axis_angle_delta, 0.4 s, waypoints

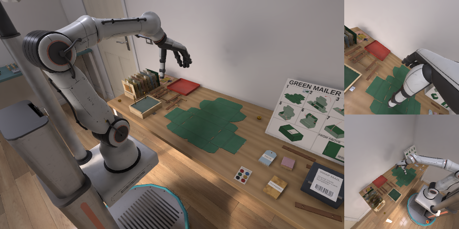R 521 69 323, 0 0 -100, 100 0 0, 136, tips 21 -15 175, 30 148 177, 6 149 178, -18 150 173, -40 147 146. Base. Camera -169 -604 749, 55 58 -60, 66 -74 -10

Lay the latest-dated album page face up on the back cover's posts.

position: 0.0 0.0 0.0
base: -2.1 7.9 0.0
